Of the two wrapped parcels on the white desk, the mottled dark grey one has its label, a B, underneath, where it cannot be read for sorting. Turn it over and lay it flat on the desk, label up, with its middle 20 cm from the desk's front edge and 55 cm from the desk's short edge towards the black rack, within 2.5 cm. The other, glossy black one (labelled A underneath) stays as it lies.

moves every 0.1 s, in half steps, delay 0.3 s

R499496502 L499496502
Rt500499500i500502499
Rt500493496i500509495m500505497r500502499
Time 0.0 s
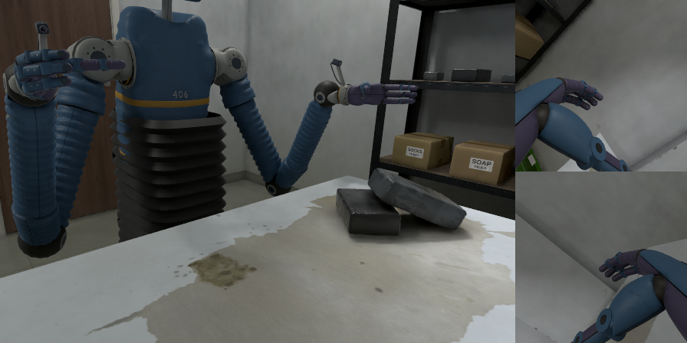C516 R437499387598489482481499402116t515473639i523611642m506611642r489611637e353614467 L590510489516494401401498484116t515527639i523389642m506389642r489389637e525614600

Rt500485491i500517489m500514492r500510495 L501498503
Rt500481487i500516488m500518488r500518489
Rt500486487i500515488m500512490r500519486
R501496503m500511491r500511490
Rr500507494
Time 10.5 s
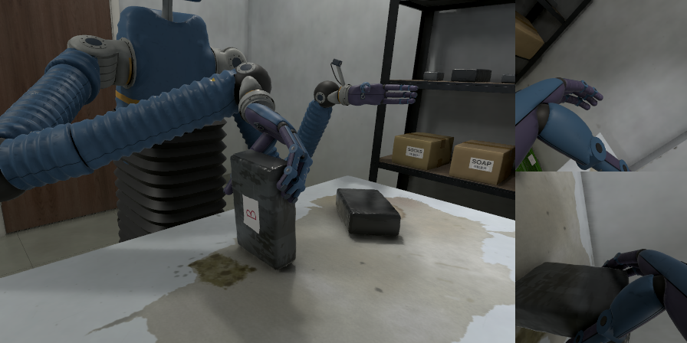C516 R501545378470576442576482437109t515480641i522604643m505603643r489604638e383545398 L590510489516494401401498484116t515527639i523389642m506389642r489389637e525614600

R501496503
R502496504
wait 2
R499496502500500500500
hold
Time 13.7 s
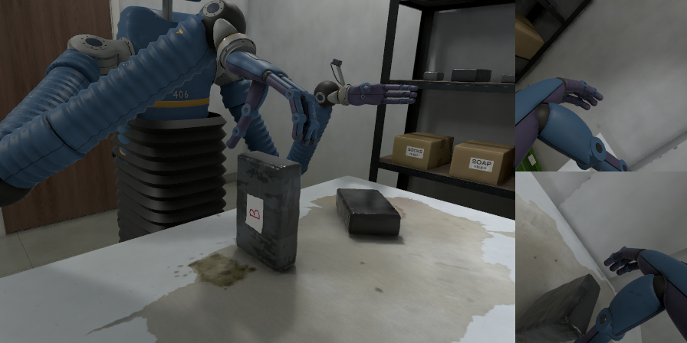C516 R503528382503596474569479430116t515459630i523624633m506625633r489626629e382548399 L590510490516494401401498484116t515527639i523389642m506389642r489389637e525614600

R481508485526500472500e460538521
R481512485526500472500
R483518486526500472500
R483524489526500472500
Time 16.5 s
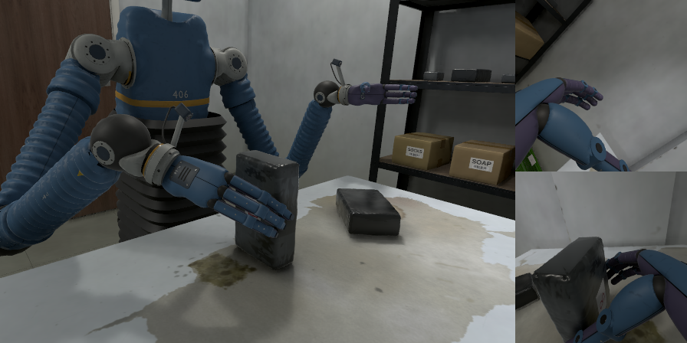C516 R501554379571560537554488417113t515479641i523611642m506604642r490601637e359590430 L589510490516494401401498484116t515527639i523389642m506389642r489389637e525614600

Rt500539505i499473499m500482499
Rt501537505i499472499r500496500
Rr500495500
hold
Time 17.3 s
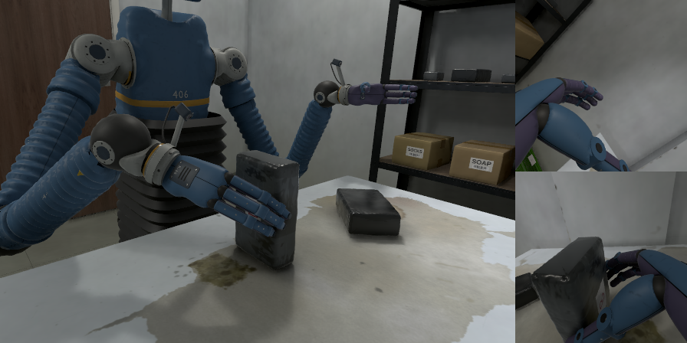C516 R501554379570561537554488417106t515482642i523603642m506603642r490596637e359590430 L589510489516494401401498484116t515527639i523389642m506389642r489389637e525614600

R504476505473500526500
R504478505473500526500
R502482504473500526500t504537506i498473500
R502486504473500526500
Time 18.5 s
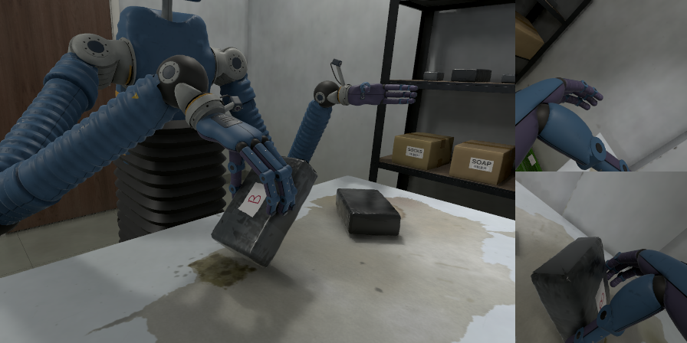C516 R501550378524597491565477428107t515482642i523603642m506603642r490596637e366569411 L589510489516494401401498484116t515527639i523389642m506389642r489389637e525614600

R506518506473500526500
R506520506473500526500
R504526505475500527500
R504528505475498527500
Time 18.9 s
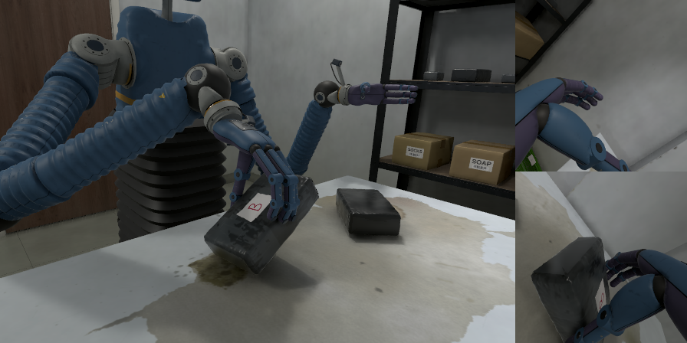C516 R501554377506596472569476432107t515481642i523603642m506603642r490596637e371565408 L590510489516494401401498484116t515527639i523389642m506389642r489389637e525614600

R504530505473498526500
R504534505473500526500e517494497
R504536505478500522500t501535506e516496498
R502532504483500518500
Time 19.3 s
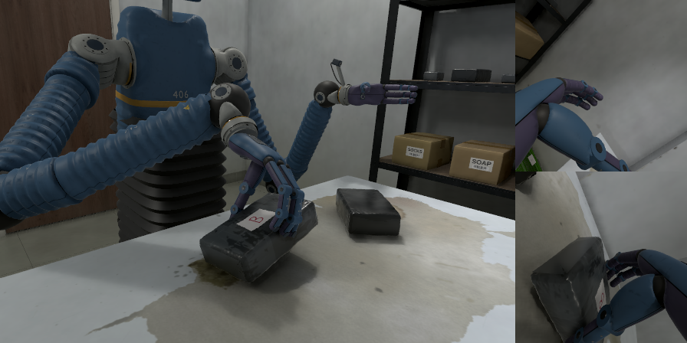C516 R501560377488588454574477437107t516481642i523603642m506603642r490596637e375563407 L590510490516494401401498484116t515527639i523389642m506389642r489389637e525614600

R501530503490500512500
Rt504539506m501483500
hold
hold
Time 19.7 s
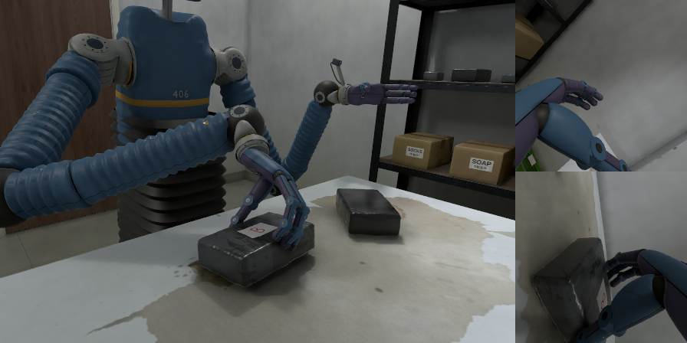C516 R501565377474577441577480440107t510482641i522604642m505604642r490596637e378561406 L590510490516494401401498484116t515527639i523389642m506389642r489389637e525614600

hold
R498498499500500500500
hold
Rt507538506m500482499
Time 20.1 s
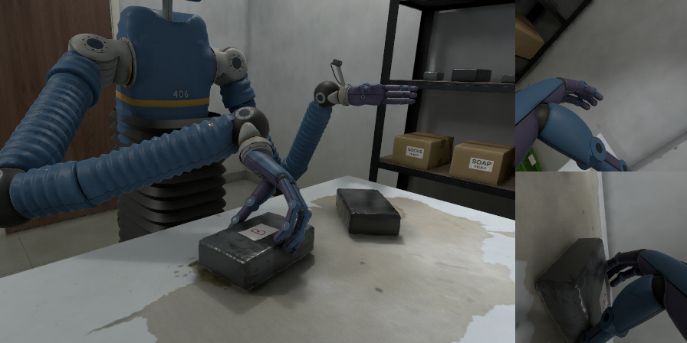C516 R502566377472576442577482439106t505483641i523604642m505605642r490596637e380561406 L590510490516494401401498484116t515527639i523389642m506389642r489389637e524614600

R496500502
Rt504538505i498473500
hold
R499496502500500500500
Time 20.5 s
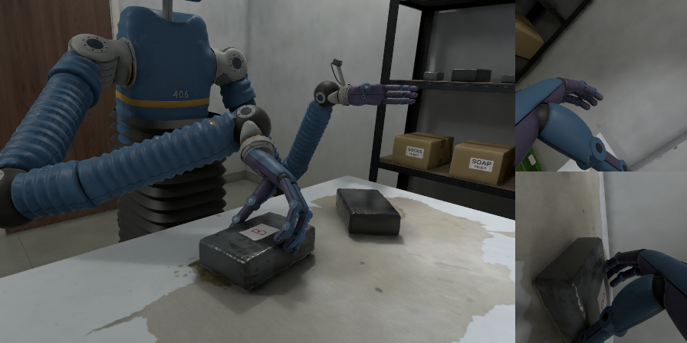C516 R502566377471576443577484438106t509483642i524604642m506605642r490596637e381561406 L590510489516494401401498484116t515527639i523389642m506389642r489389637e525614600

hold
Rt503537505
hold
Rt501534505i498475500m500484499
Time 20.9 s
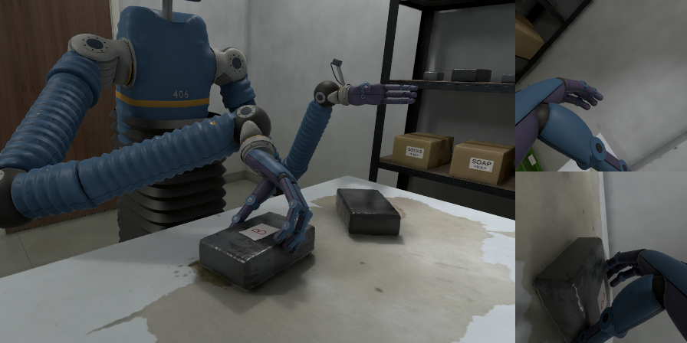C516 R502566377470576443577484438106t509484642i524604642m507605642r490596637e381561406 L590510490516494401401498484116t515527639i523389642m506389642r489389637e525614600

Rt500515503i499489501m500493500
Rt501500500i500501500m500500501
Rt501500498m500501500r500501500
Rt501500498i500501500
Rm500501500r500502500
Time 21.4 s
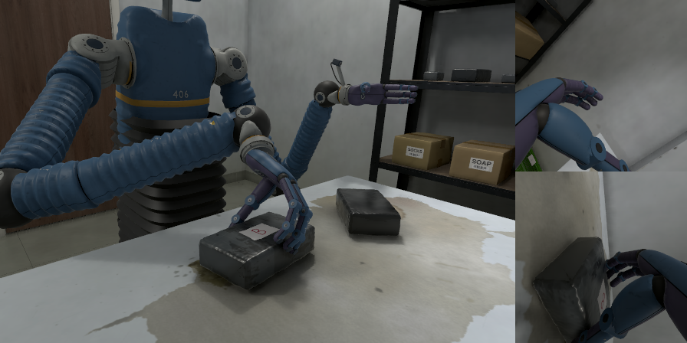C516 R502566377471576442577483439107t508483641i524604642m507605642r490596637e381561406 L590510490516494401401498484116t515527639i523389642m506389642r489389637e525614600

Rt500499500i500501500m500502500r500503500
Rt501495500i499505500m500506499r500507500
Rt504492500i499510498m499509497r500512500
Rt504490498i499510497m499510496r500513499
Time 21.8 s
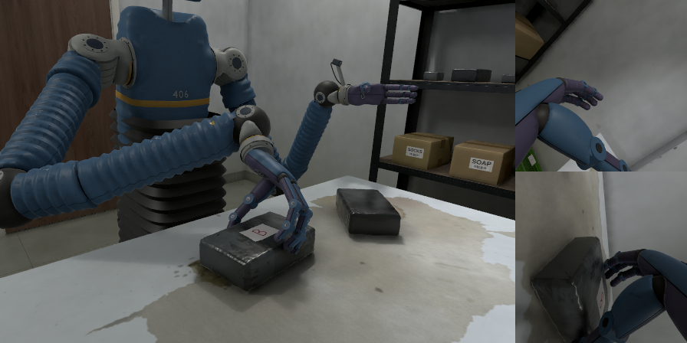C516 R502566377471576442577483439110t509482639i524606642m507606643r490598637e381561406 L590510490516494401401498484116t515527639i523389642m506389642r489389637e525614600

Rt504494498i500505497r500509499
R498484506497496493500t502494496i500505496m500506496r500508497
R498466513498496492500t501492496i500507495m500507495r500508495
R496438524508498491500t501490495i500510493m500509493r500510494
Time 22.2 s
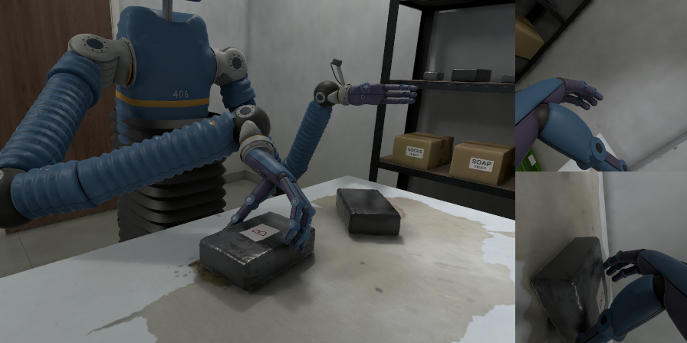C516 R502566377471576442577483439116t513472638i523617640m506617639r490612637e381561406 L590510490516494401401498484116t515527639i523389642m506389642r489389637e525614600

R492410531521498490500i500506496m500506496
R482402534528496487500i500502499m500502499e512478489
R472408532530496487500i500498501m500499501e502480489
R461418530533498486500i500497502m500498502e494488494
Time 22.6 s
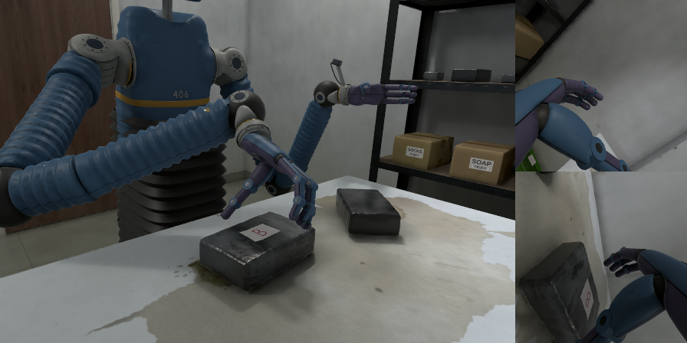C516 R501557381477580445577481440116t515463634i523626633m506626632r490623631e381560405 L590510490516494401401498484116t515527639i523389642m506389642r489389637e525614600

R450426529530498487500m500497502
R444440527523498491500
R445454526513500494500
R462472518507500497500
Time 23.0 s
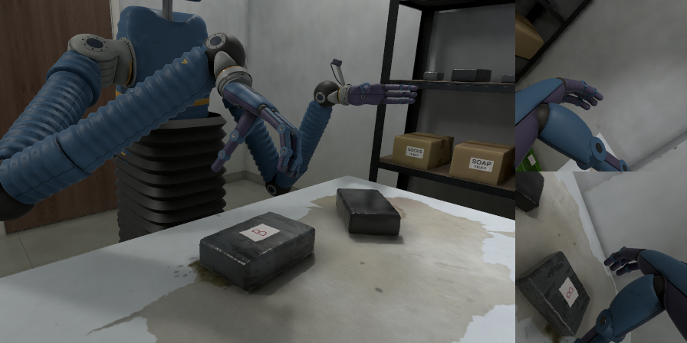C516 R495539389487592464577487438116t516463634i523624634m506626633r490625630e381556403 L590510490516494401401498484116t515527639i523389642m506389642r489389637e525614600

R483488508
hold
hold
hold
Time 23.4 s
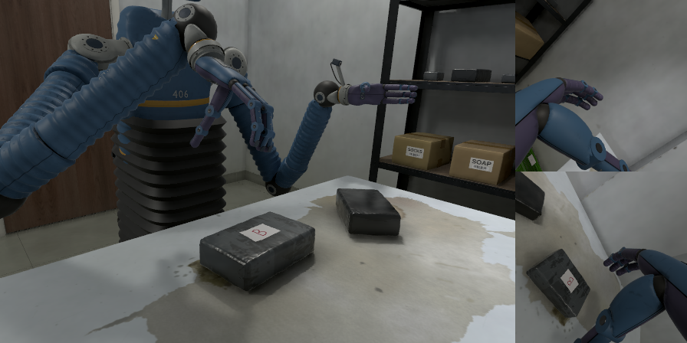C516 R486531393491596472578489438116t516463634i523624634m506624634r490625630e376555403 L589510490516494401401498484116t515527639i523389642m506389642r489389637e525614600

hold
hold
hold
hold
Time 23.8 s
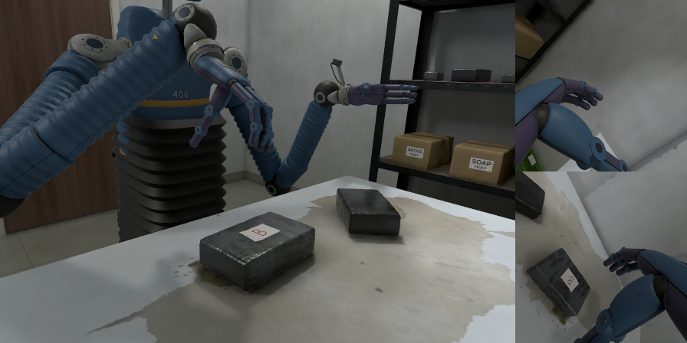C516 R486531393491596473578490438116t516463634i523624634m506624634r490625630e376555403 L590510489516494401401498484116t515527639i523389642m506389642r489389637e525614600

hold
hold
hold
hold
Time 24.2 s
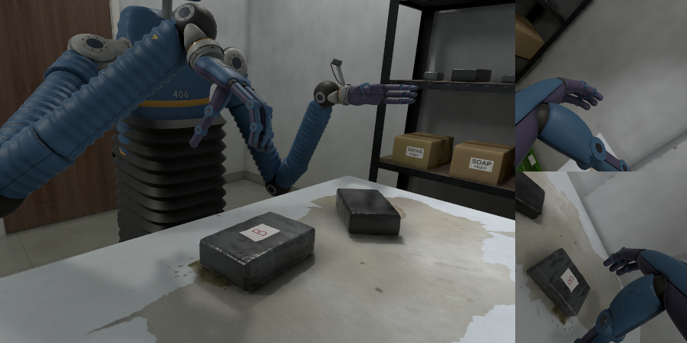C516 R486531393491596473578490438116t516463634i523624634m506624634r490625630e376555403 L590510489516494401401498484116t515527639i523389642m506389642r489389637e525614600

hold
hold
hold
hold
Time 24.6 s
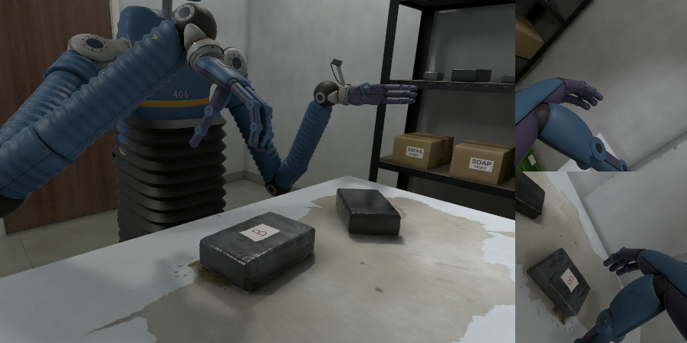C516 R486531393491596473578490438116t516463634i523624634m506624634r490625630e376555403 L590510489516494401401498484116t515527639i523389642m506389642r489389637e525614600

done
